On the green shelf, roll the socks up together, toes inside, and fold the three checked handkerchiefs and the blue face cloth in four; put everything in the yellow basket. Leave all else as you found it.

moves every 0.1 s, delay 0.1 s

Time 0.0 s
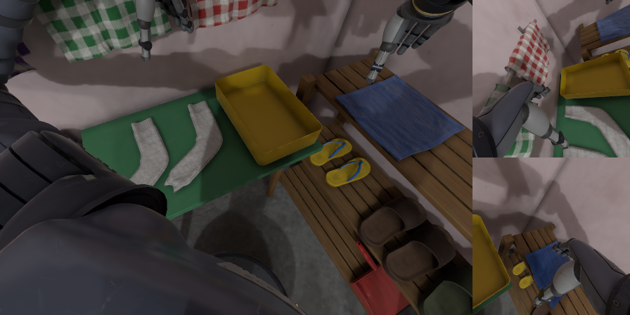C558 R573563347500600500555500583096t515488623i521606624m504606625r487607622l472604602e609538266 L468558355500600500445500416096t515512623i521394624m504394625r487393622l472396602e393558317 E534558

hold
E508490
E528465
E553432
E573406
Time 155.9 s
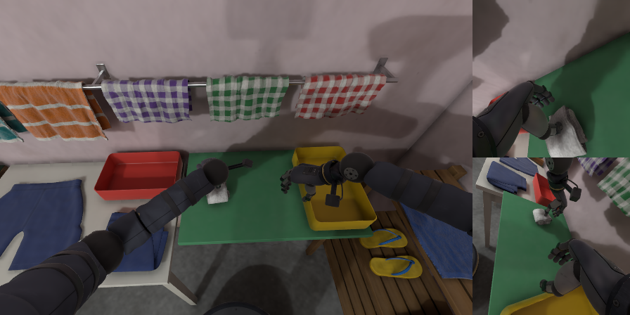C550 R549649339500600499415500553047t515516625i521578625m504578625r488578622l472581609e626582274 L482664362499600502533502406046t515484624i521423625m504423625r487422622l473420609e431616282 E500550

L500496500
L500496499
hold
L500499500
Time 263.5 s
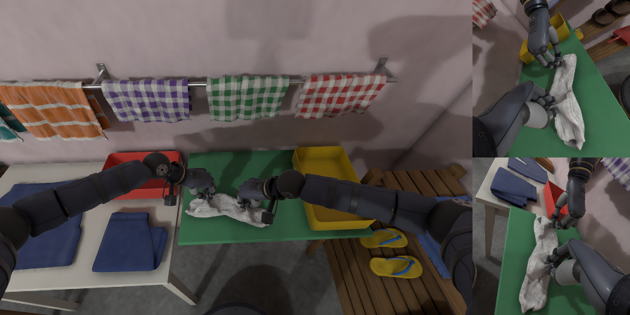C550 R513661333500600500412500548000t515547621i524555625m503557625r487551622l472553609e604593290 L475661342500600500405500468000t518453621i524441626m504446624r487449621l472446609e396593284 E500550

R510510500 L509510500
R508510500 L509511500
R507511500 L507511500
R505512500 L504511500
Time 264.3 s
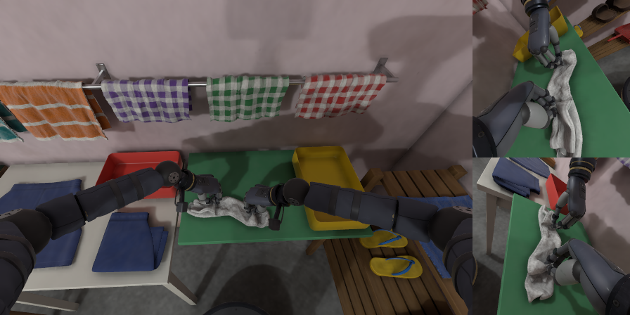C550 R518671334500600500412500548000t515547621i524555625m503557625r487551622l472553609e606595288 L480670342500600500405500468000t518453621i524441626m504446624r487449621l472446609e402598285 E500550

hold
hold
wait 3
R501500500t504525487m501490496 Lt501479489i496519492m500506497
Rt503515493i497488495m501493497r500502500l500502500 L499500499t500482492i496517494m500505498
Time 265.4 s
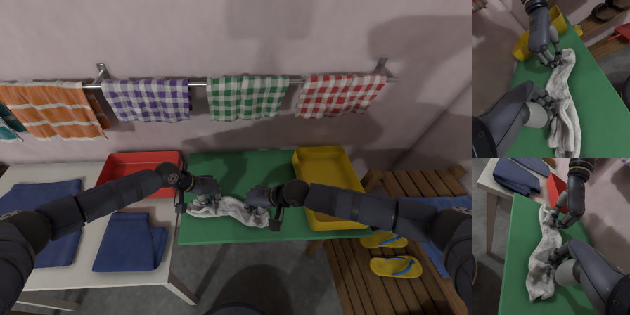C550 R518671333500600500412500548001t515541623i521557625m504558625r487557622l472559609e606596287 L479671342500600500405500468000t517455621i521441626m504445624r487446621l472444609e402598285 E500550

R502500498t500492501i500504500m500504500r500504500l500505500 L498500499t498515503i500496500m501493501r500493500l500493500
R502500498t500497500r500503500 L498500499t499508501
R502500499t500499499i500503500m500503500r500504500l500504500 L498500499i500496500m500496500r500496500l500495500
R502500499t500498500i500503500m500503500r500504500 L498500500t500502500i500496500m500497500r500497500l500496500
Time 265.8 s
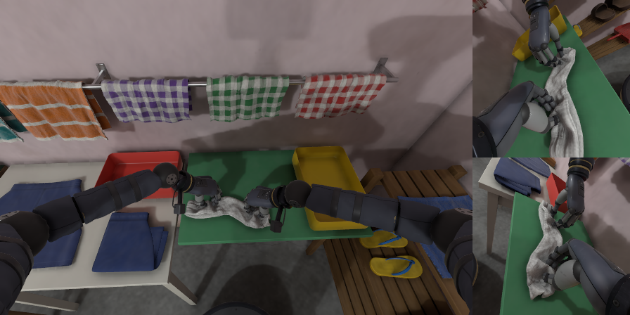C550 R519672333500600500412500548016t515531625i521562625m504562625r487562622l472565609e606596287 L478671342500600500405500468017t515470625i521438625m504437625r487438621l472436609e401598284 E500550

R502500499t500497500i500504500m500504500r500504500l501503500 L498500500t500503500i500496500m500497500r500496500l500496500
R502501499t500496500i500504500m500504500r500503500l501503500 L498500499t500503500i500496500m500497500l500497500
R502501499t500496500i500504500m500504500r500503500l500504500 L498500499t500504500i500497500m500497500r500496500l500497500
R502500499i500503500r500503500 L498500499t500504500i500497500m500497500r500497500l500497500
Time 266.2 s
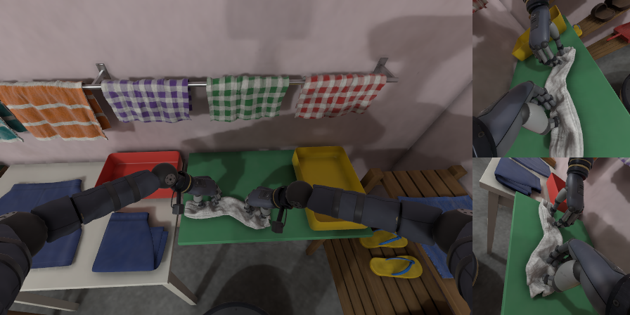C550 R520672332500600500412500548024t515528624i521566625m504566625r487567622l473568609e607595286 L477671341500600500405500468024t515472624i521434625m504434625r487433621l472431609e400598284 E500550

R502500499t500496500i500503500m500503500r500504500l500504500 L498500499t500504500i500497500m500496500r500496500l500496500
R502500499t500496500i500503500m500503500l500504500 L498500499t500503500i500497500
R502500498t500495500i500504500m500504500r500504500l500504500 L498500499t500504500i500496500m500496500r500496500l500496500
Rl500503500 L498499499m500497500l500497500
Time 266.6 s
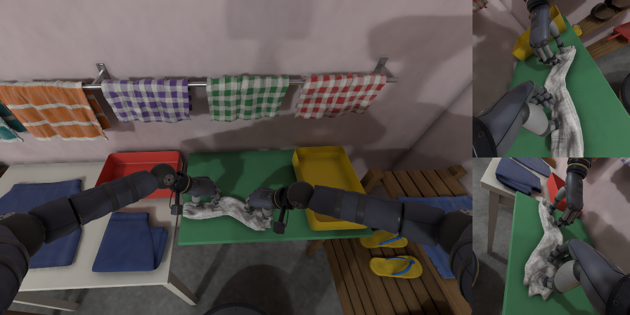C550 R521672332500600500412500548031t515524624i521570625m504570625r487571622l472573609e608595286 L476671341500600500405500468031t514476624i521430625m504430625r487429621l472427609e400598283 E500550

R502496499i500503500m500503500 L499496499t501503500i500497500
R502492499 L499492500r500499500
R501488500t500499500m500501500 L498488500
R501485500 L498485500
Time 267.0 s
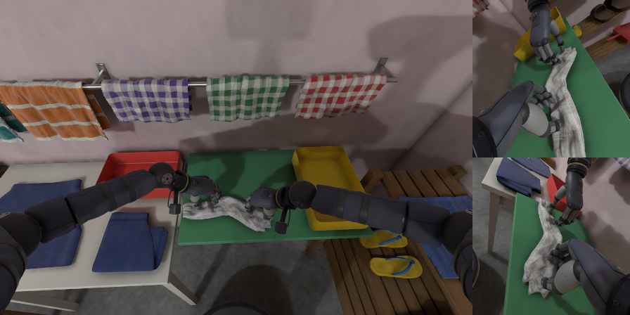C550 R521669331500600500412500548038t515521624i521573625m504574625r487573622l472575609e609594285 L476669341500600500405500468037t515479624i521427625m504427625r487427621l472425610e399597283 E500550

R501484499 L499484499
R501484499 L498484499
R504487498500500501500 L493485499500498500500
R506491497 L486487500500496500500
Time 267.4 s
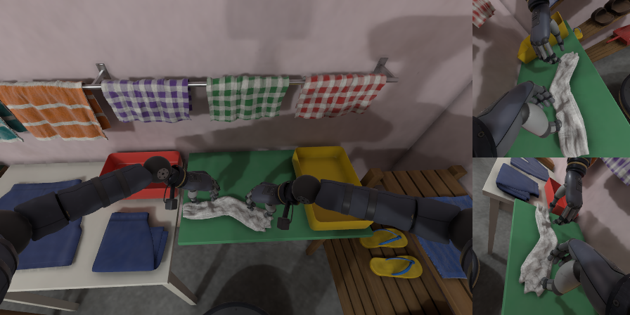C550 R522662331500600500412500548038t515520624i521574625m504574625r487573622l472575609e611592285 L475662341500600500405500468038t515479624i521426625m504427625r487426621l472425609e396594283 E500550

R508493496501499501500 L481488500500494500500
R510495496501499502500 L477489499500493500500
R510496495501499502500 L476489499500493500500e482487489
R510497495501499502500 L476489499500493500500
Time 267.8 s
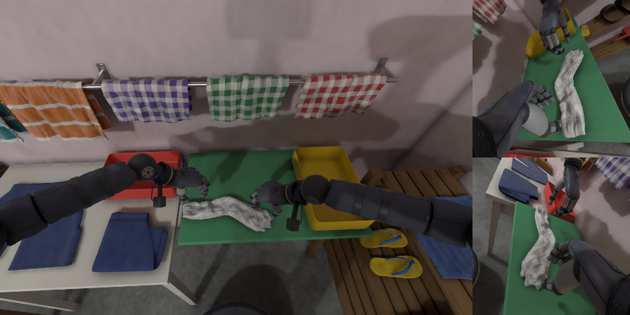C550 R526660330497600501412497547038t515520624i521574625m504574625r487573622l472575609e615589283 L466657340500600500409500459038t515479624i521426625m504427625r487426621l472425609e390590279 E500550

R510496495501499502500 L476489500500493500500
R510496496501500502500 L476490499500493500500
R510496496501500502500 L476489499500493500500
R510496495501499502500 L475489500500493500500
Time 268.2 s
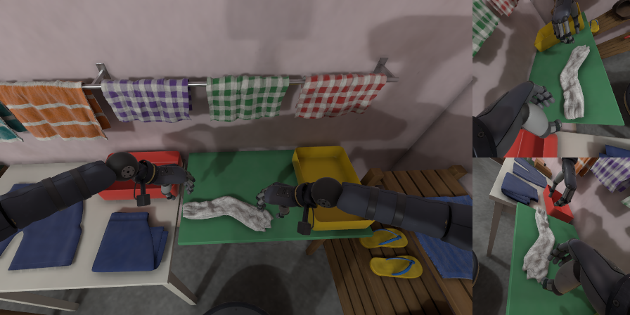C550 R530658328494600503412493546038t515520624i521574625m504574625r487573622l472575609e620586279 L455652340500600500414500449038t515479624i521426625m504427625r487426621l472425609e382585273 E500550

R511496495501499502500e509489494 L475489500499493500500
R510496496501499502500 L477490500499493500500
R508497496 L481492500500494500500
R506499497500500501500 L487494499500496500500
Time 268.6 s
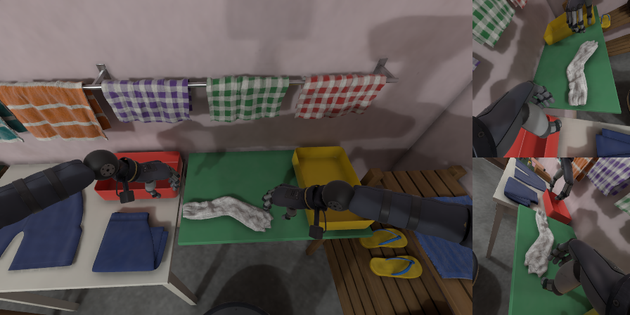C550 R534656326491599505411490545038t515520624i521574625m504574625r487573622l472575609e624583276 L445647340500600500420500440038t515479624i521426625m504427625r487426621l472425609e377580268 E500550

R503499499 L494496499500498500500
L498499500
hold
hold
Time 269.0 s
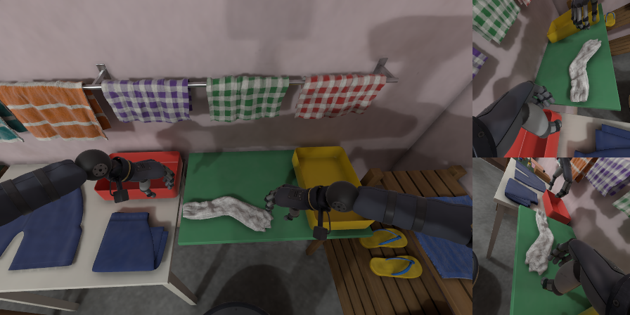C550 R536656325490599505411489545038t515520624i521574625m504574625r487573622l472575609e625582275 L442646340500600500421500438038t515479624i521426625m504427625r487426621l472425609e375578265 E500550

R497503500501499500500
R494507500501499501500
R491511499501498502500
R488514499501497502500
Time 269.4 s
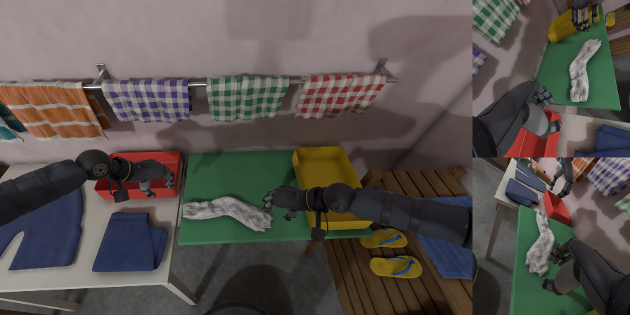C550 R534658326489599506411488544038t515520624i521574625m504574625r487573622l472575609e624583276 L442646340500600500421500438038t515479624i521426625m504427625r487426621l472425609e375578266 E500550

R488515500501498502500
R489514500501498502500
R492512500501498502500
R494511499
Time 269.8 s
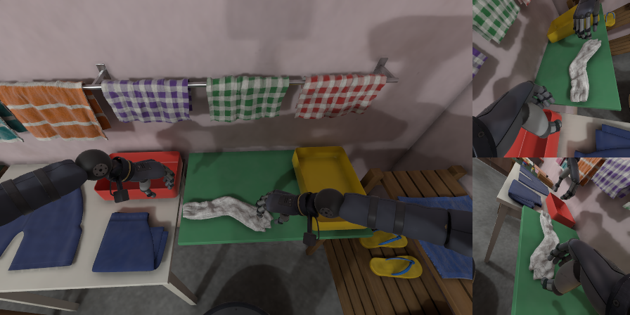C550 R529665325486599506410485540038t515520624i521574625m504574625r487573622l472575609e621587278 L442646340500600500421500438038t515479624i521426625m504427625r487426621l472425609e375578265 E500550

R497511499
R498510500
R499509500
R500508500
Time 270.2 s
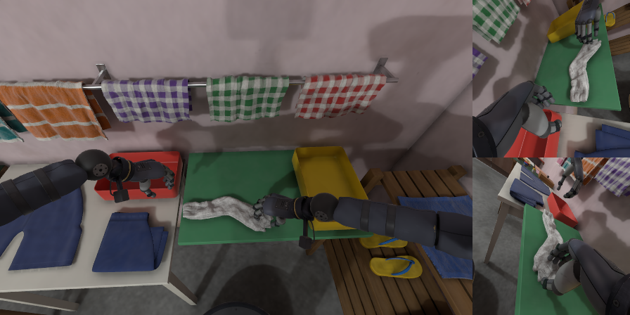C550 R527669325485599506410484540038t515520624i521574625m504574625r487573622l472575609e618590278 L442646340500600500421500438038t515479624i521426625m504427625r487426621l472425609e375578266 E500550

R500507500
R500505500
hold
hold
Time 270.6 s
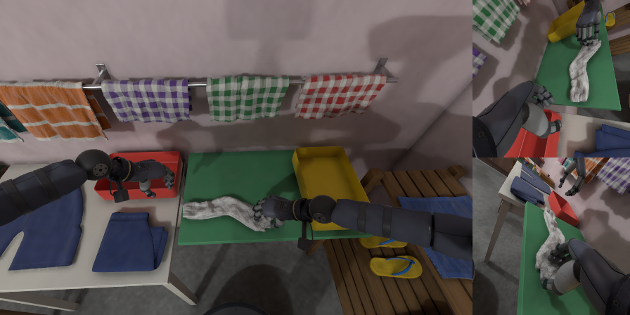C550 R527672325485599507410484540038t515520624i521574625m504574625r487573622l472575609e617591279 L442646340500600500421500438038t515479624i521426625m504427625r487426621l472425609e375578265 E500550

hold
R500500500
R500501500
hold
R500501500
hold
R500502500
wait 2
Rt500502500i500499500r500495500l500495500
R499501500501499501500t500508499i500496500m500498500
Rt501515497i500492499m500496499
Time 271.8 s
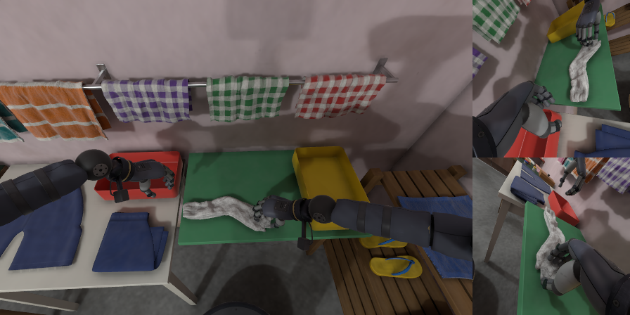C550 R527672325486599507409484539038t515521624i521573625m504574625r487571622l472573609e617591279 L442646340500600500421500438038t515479624i521426625m504427625r487426621l472425609e375578266 E500550

R498501501500500501500t502523493i500488497m500493498r500498500l500498500
Rt501517496m500494499r500497500l500497500
R499500501501500501500t501509498i500494499m500495500r500496500l500496500
R499501501t499486505i500506502m500503501r500497500l500497500
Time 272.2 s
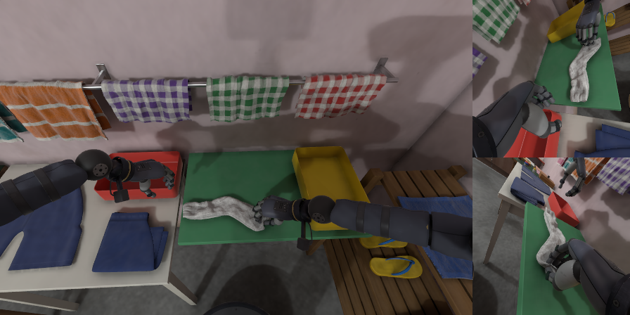C550 R526672325484599507410483539007t516542619i521562623m504567624r487567622l472569609e617591279 L442646340500600500421500438038t515479624i521426625m504427625r487426621l472425609e375578265 E500550

R498502500500500501500t498483505m500501501r500501500l500501500
R498501500500500502500t499490504i500505502r500498500l500497500
R499501500501500502500t500502500i500499500m500498500
R500503500501500502500t501510497i500494498m500497499
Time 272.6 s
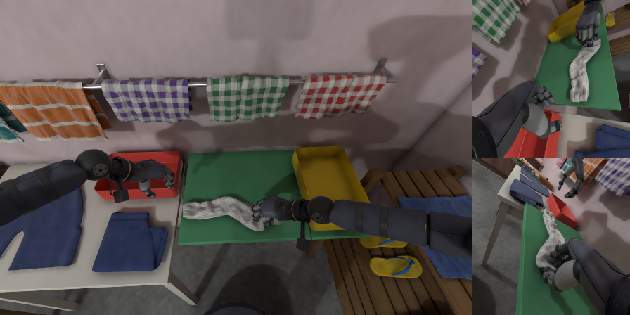C550 R525672326482598508410480539021t516531624i521568625m504567625r487565622l472566609e616591280 L442646340500600500421500438038t515479624i521426625m504427625r487426621l472425609e375578266 E500550

R500503500501500502500t501519494i499489497m500494499r500498500
R499502501501500503500t501515495
R498501501501500503500t501515494i500492498m500495499l500499500
R499499501502500503500t501509497r500498500l500498500
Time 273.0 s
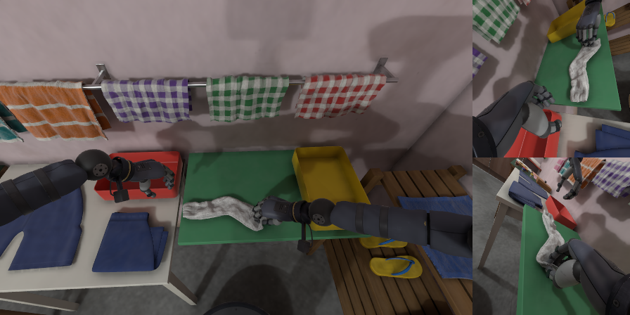C550 R525673326478597509411476538002t516544620i520561624m504562624r487562622l472564609e616590281 L442646340500600500421500438038t515479624i521426625m504427625r487426621l472425609e375578265 E500550

R499500500502500503500t499490503i500504501m500502501
R499502500502500504500t500500501i500498500m500499501r500497500l500498500
R498502501502500504500t501511496i499492498m500496499
R499503501501500504500t502519492i500488497m500494498e502530470 Le500499501
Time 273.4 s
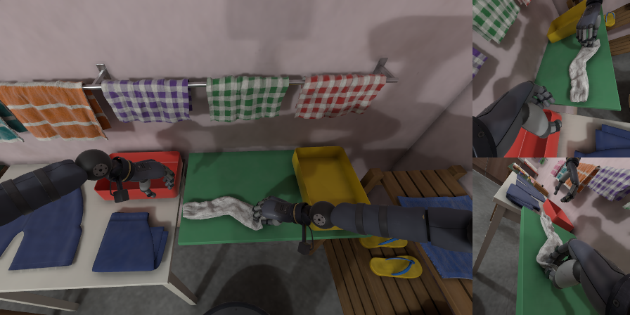C550 R524673327474596513412471538004t516542621i521561624m504561625r487560622l472562609e616588283 L442646340500600500421500438038t515479624i521426625m504427625r487426621l472425609e375577266 E500550

R500500500500500500500t502517492m500494498r500498500l501498500e500500500 L500500500
Ri499488496
Rt502516492m501494498r500498500l500498500
Rt502517492l500498500
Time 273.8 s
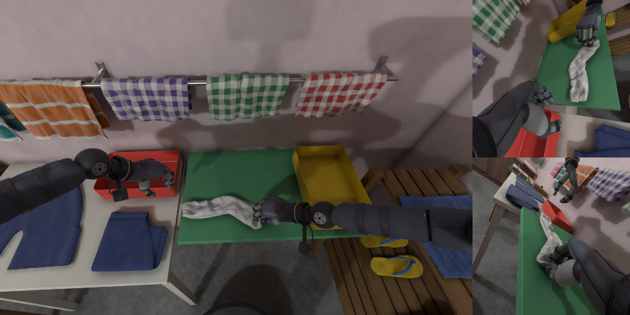C550 R524672327473595513412470538000t516545621i521561625m504559624r487557622l473560609e616588283 L442645340500600500421500438038t515479624i521426625m504427625r487426621l472425609e375577266 E500550

Ri500487495
Rt502516492
R497498498499499499500t502517492r500499500e500508493
R496497499498499497500t502517492m500494498e501519482
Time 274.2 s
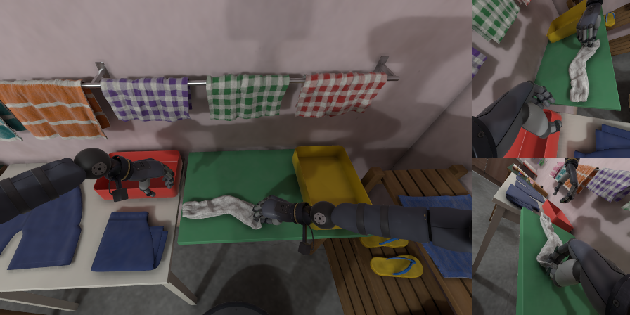C550 R524672327473595513412470538000t516546621i521561625m505558624r487557622l473558609e616588283 L442645340500600500421500438038t515479624i521426625m504427625r487426621l472425609e375577266 E500550

R500496501497501493500e499520482
R501493502495501490500l500499500e497512492
R498492503495500488500i499486496e494505503
R496492502495500488500i499486495
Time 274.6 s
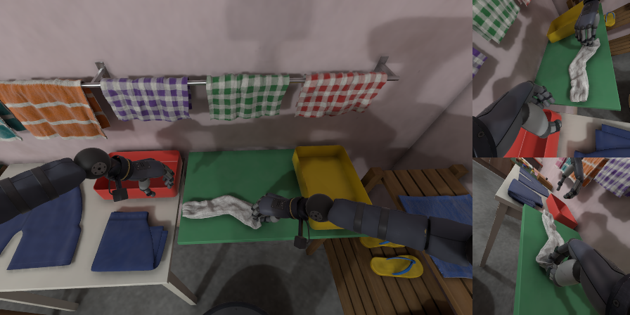C550 R524669327485599507410483539000t516546621i521561625m504558624r487556622l472558609e616594277 L442644340500600500421500438038t515479624i521426625m504427625r487426621l472425609e375577266 E500550

R496492503494500488500t502518491r500499500
R496493503494500489500i499486495m500494498
R495494502495500489500
R494495502495500488500
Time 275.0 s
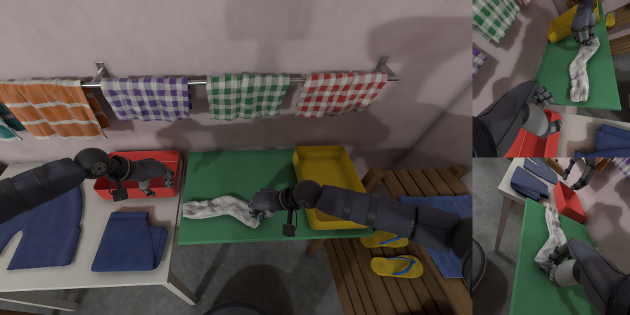C550 R523667327502600499408503540000t516545621i521560625m504558625r487555622l472557609e612595282 L442645340500600500421500438038t515479624i521426625m504427625r487426621l472425609e375577266 E500550

R494495502495500488500t502519491l500499500
R493496503495500488500m501494497
R493497503495500488500
R493497503495500489500i499485495r500499500
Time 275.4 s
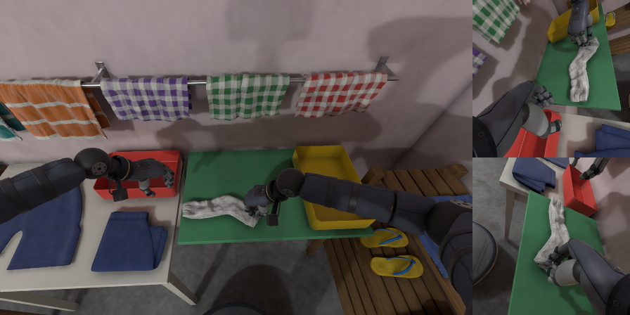C550 R520665328521597491411523539000t516545622i521560625m504557625r487555622l472556609e604594290 L442645340500600500421500438038t515479624i521426625m504427625r487426621l472425609e375577266 E500550

R494497502495500490500
R496497502496500492500
R497498501498500495500t502520490
hold
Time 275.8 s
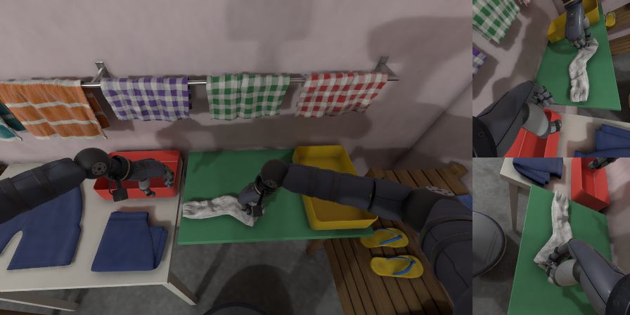C550 R519663329534593485415537537000t516545622i521560625m505557624r487554622l472556609e595593297 L442645340500600500421500438038t515479624i521426625m504427625r487426621l472425609e375577266 E500550

hold
hold
Rm500493497
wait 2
Rl500499500
hold
R499500501499500499500
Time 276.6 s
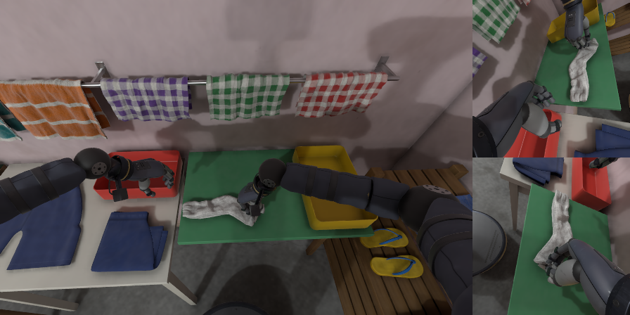C550 R518663329535593485415538537000t516545622i521560625m504557624r487554622l472556609e594593298 L442645340500600500421500438038t515479624i521426625m504427625r487426621l472425609e375577266 E500550

R497501502498500496500
R493502503497499493500
R490502504496499491500
R488502506496500490500
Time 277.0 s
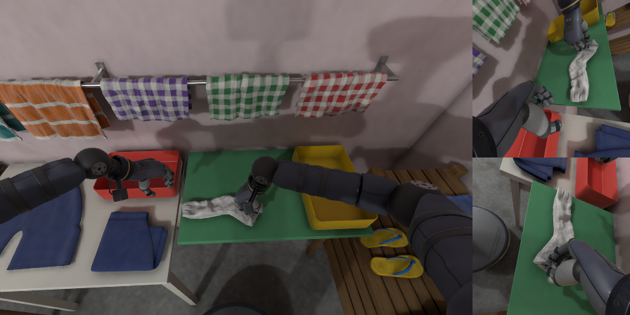C550 R517664330541589482418545535000t516545622i521560625m504557624r487554622l472555609e590593300 L442645340500600500421500438038t515479624i521426625m504427625r487426621l472425609e375577266 E500550

R489502506496500489500
R490503505496500490500
R490505504497500493500
R491506504497500494500
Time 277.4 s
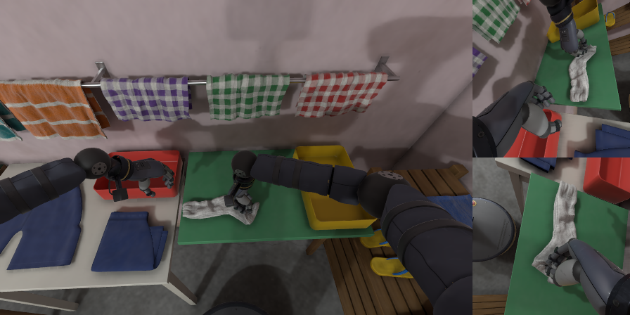C550 R512665332554580476426559532000t516545622i521560625m504557624r487554622l472555609e576592305 L442645340500600500421500438038t515479624i521426625m504427625r487426621l472425609e375577266 E500550

R491506505498500495500
R492506504498500496500
R494505502499500497500
R497503501500500498500
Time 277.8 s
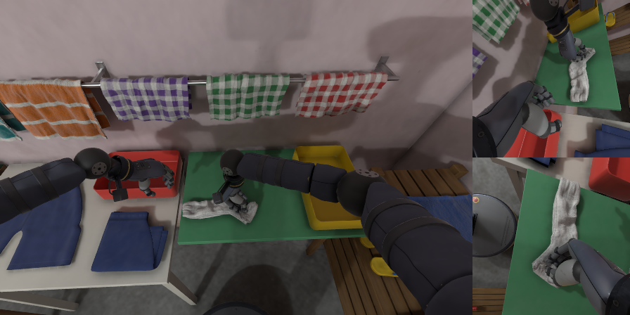C550 R509667334560575473431566530000t516545622i521560625m504557624r487554622l472555609e566593307 L442645340500600500421500438038t515479624i521426625m504427625r487426621l472425609e375577266 E500550

hold
R500500500
hold
hold
R499499500500500501500t502518492i499487495m500495498
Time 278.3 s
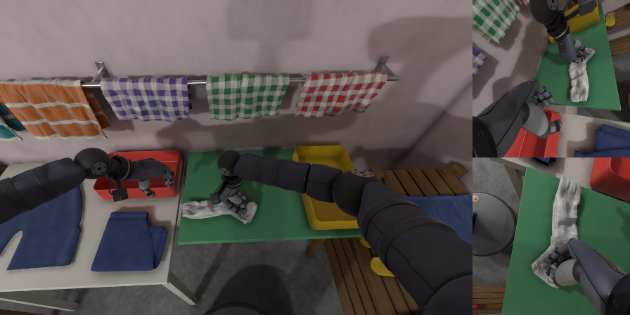C550 R508668334561575474432566530000t516545622i521560625m504557624r487554622l472555609e564593307 L442645340500600500421500438038t515479624i521426625m504427625r487426621l472425609e375577266 E500550

R499499500501500504500t502516493i499488496
R499500500503500507500t501513494i499489496m500496498l500501500
R500500500504500510500t500504498i500493498m500498499r500502500l500503500
R500499500505500511500t499493502i500498500m500502501r500506500l500506500
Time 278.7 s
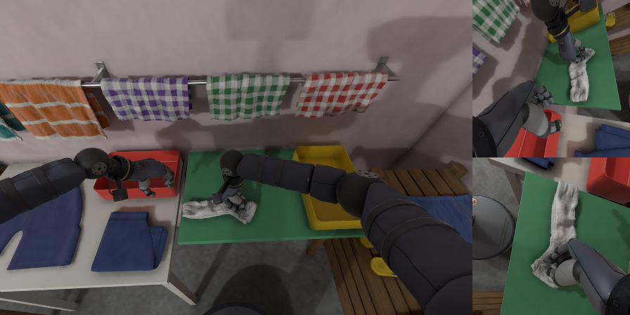C550 R508668334557579475428562531000t516545622i521560625m504557625r487554622l472555609e567594306 L442645340500600500421500438038t515479624i521426625m504427625r487426621l472425609e375577266 E500550

R499499501505500511500t499491502r500505500e522501495
R498500501505500511500t499487502i500503500m500506501r500506500l500506500
R499500501505500511500t500492501i500502500m500502500r500501500l500502500
R499500500505500512500t500493500i500506500m500505500r500505500l500505500
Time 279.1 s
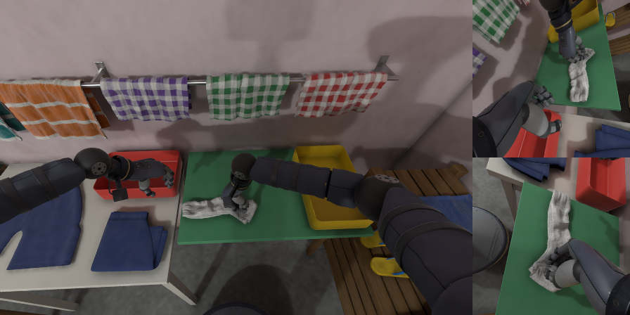C550 R506668335542589482419546535008t515536624i521559625m504559626r487559622l472562609e576595304 L442644340500600500421500438038t515479624i521426625m504427625r487426621l472425609e375577266 E500550

R499500500505500512500t500499500i500501500m500501500r500502500l500501500
R499499501505500511500t500496500i500505500m500505500r500506500l500506500
R498500501505500511500t501500500i500501500m500501500r500501500l500501500
R498500501505500511500t500495500i500506500m500506500r500506500l500506500
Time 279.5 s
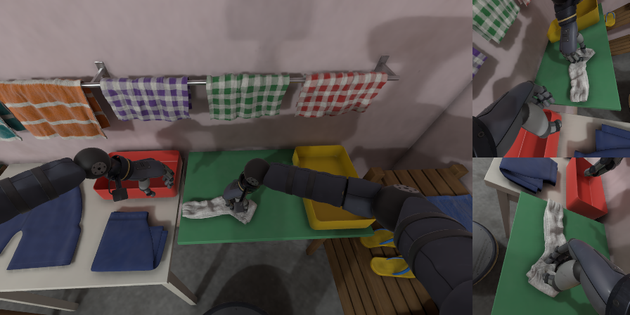C550 R505668335526596489412528538018t515530624i521563625m504563626r487564622l472565609e584597300 L442644340500600500421500438038t515479624i521426625m504427625r487426621l472425609e375577266 E500550

R499500500505500511500t500499500i500501500m500501500r500501500l500501500
R498500501505500511500t500495500i500505500m500505500r500506500l500505500
R496499502505500511500t500499500i500501500m500501500r500501500l501500500
R496499503505500510500t500495500i500505500m500505500r500504500l500505500
